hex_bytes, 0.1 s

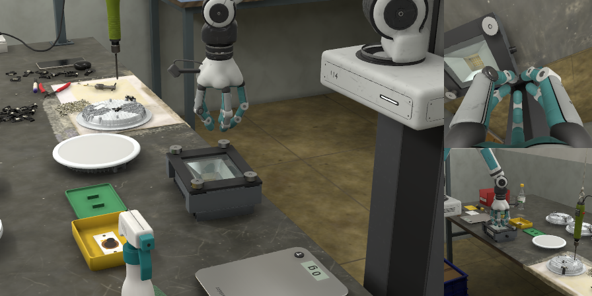R -6 589 1529, 0 100 0, 81 0 58, 31, tips 0 -24 147, 22 -7 147, 15 17 146, -14 19 146, -23 -6 146. Camera 716, 0 39 92, 100 0 0

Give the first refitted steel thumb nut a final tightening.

8DD8277898028006D1AB48007CF8038307F080381682A7FF7E78287FE7D27F17FE
